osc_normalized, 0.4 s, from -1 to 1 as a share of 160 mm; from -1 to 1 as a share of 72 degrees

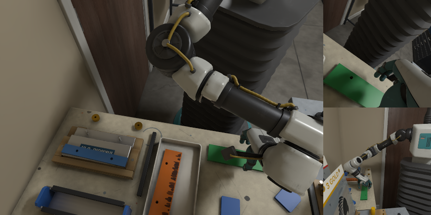R 251 -412 48, 0 0 -100, -52 85 0, 66, tips 15 7 125, 24 87 125, 6 87 125, -10 40 66, -21 39 59. Base. Camera 238 -734 610, -40 40 -82, 72 69 -2

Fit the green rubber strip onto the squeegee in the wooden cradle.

[0.002, -0.003, -0.181, 0.000, 0.000, 0.000, -0.38, 0.000, 0.000, 0.000, 0.000, 0.000, 0.000, 0.000, 0.000, 0.000, 0.000, 0.000, 0.000, 0.000, 0.000, 0.000, 0.000, 0.000, 0.000]
